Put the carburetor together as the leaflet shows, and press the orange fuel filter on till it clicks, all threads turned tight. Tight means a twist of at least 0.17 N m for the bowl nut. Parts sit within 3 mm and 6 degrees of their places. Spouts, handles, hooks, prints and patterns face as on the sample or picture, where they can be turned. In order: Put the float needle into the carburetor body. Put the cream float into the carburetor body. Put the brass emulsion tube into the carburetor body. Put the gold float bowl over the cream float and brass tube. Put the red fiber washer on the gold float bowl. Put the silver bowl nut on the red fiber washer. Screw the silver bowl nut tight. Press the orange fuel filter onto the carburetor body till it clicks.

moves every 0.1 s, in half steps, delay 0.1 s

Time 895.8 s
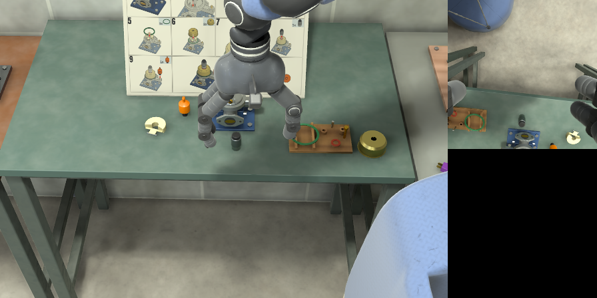C548 R507689431500600500400500497113t500428677i515564678m485564678e615575450

R499496496t500508500i500488500m500488500
Rt500509500i500488500m500488500
Rt500509500i500488500m500488500
Rt500510500i500488500m500488500
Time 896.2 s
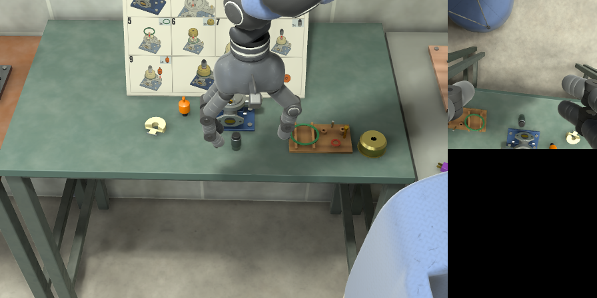C548 R507689431500600500400500497086t500439677i515548678m485548678e615575450

Rt500510500i500488500m500488500
Rt500510500i500488500m500488500
Rt500512500i500488500m500488500
Rt500512500i500488500m500488500
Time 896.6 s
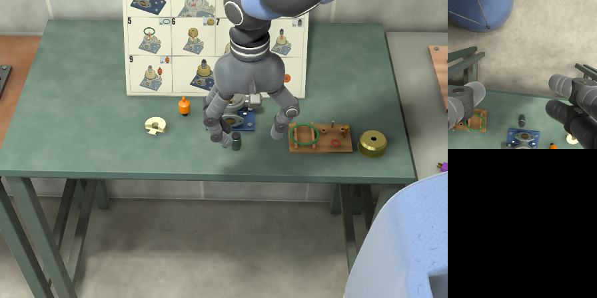C548 R507689431500600500400500497060t500452677i515534678m485534678e615575450

Rt500512500i500488500m500488500e498508511
Rt500512500i500488500m500488500e494524529
Rt500512500i500489500m500489500e491536543
Rt500513500i500495500m500495500e488542548
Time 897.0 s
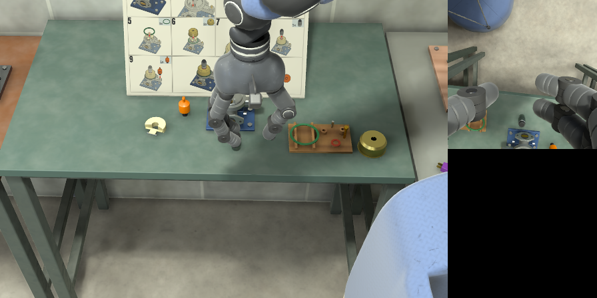C548 R507689430500600500400500497030t500467677i515520678m485520678e614579454

Rt500513500i500496500m500496500e487542547
R499498496t500512500e485544545
Rt500506498i500493498m500493498e484546543
Rt500503500i500499500m500499500e483546542
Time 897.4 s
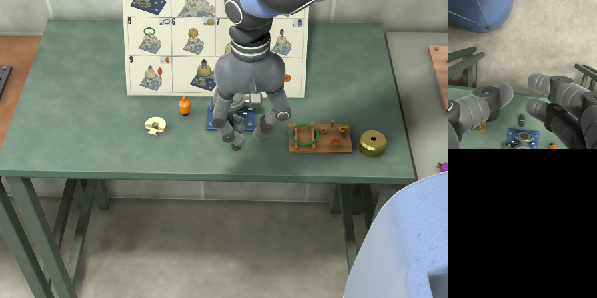C548 R507689431499600500400499497010t500482677i515514678m485514678e611588464

Rt500502500e488532528
hold
hold
hold
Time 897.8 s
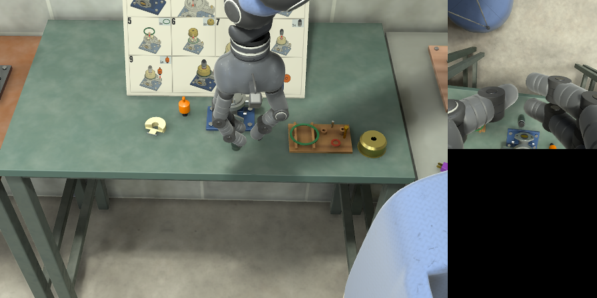C548 R507689431500600500400500497006t500484676i515513678m485513678e609592467

hold
hold
B499502502
B494509512
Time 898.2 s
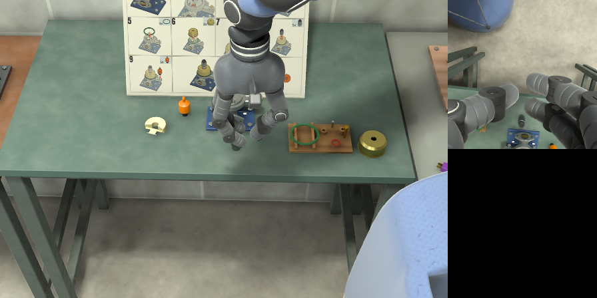C548 R507689431500600500400500497006t500485676i515513678m485513678e609592467

R499498496 B485521527
B476533543
B469542554
B466545559
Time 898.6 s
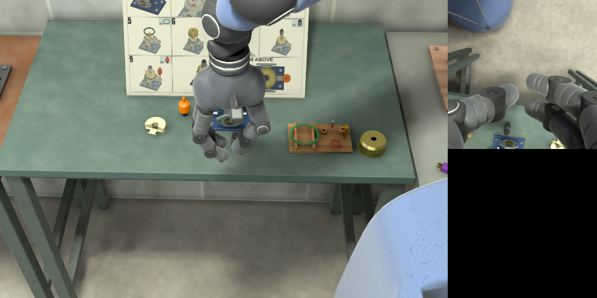C548 R491689414499600499401499487006t500485676i515513678m485513678e584592457

B468543557
B473537549
B481527535
B490514518
